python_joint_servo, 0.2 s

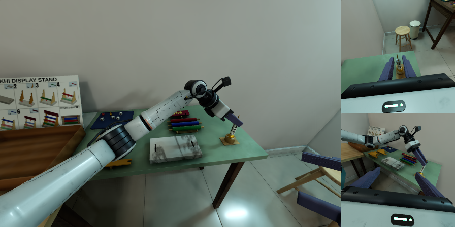R joints -10 43 44 136 -70 79 -26, 359 -233 184, 51 80 -33, 84 -55 -4, 128. L joints 71 1 -51 63 -109 63 -21, 624 -160 128, 30 -74 -61, -93 -37 0, 30. Torso joints 222. Base. Head 14 33. Camera 157 21 431, 81 20 -54, 24 -97 0
right.servo_j([-0.179, 0.744, 0.768, 2.373, -1.216, 1.384, -0.457])
right.gripper.move(0.128)
left.servo_j([1.247, 0.012, -0.885, 1.104, -1.906, 1.104, -0.358])
left.gripper.move(0.030)
torso.move(0.222)
base.move(0.000, 0.000, 0.000)
head.move(0.244, 0.575)

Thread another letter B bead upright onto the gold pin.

left.servo_j([1.216, 0.111, -0.875, 1.238, -1.897, 1.139, -0.317])
head.move(0.243, 0.574)
